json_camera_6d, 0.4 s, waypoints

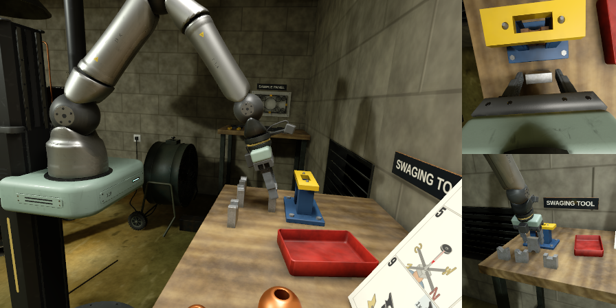R 113 95 683, 31 94 13, -16 19 -97, 67. Camera 278, 5 -98 -20
{"arm": {"position": [0.113, 0.095, 0.683], "rotation": [0.938, -0.276, -0.208, -0.160, 0.188, -0.969], "gripper": 0.067}}

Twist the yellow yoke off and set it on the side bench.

{"arm": {"position": [0.116, 0.074, 0.679], "rotation": [0.947, -0.277, -0.162, -0.116, 0.177, -0.977], "gripper": 0.067}}
